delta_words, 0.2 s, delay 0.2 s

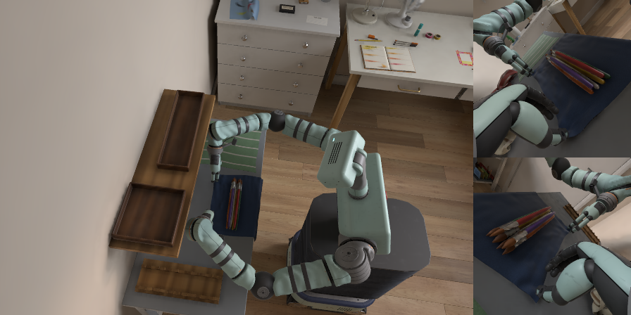R -38 1281 758, -1 100 -1, -10 -1 -99, 25, tips 13 21 104, 18 58 105, 4 58 106. L -58 1280 536, 0 100 -2, -13 -2 -99, 25, tips 13 -20 104, 17 -58 105, 3 -58 105. Base. Camera 2111, 3 83 55, 100 -4 0

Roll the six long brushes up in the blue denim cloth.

R down 15 open 1t500501500i500500500m500500500 L down 15 open 1t500500500i500500500m500500500 B500500500
